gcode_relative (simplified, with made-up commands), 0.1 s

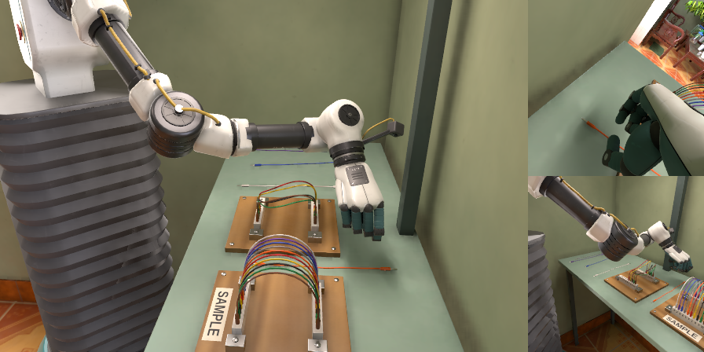R 327 -695 52, 10 -13 -99, -50 -86 6, 8, tips 18 30 106, 18 63 108, 7 43 74, -10 40 66, -21 39 59. Base. Camera -227 -1154 513, 51 74 -44, 82 -57 -1

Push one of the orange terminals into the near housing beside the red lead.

G91 G1 X-2.1 Y-4.9 Z-6.0 A0.4 B-1.0 C-1.6 S7.9
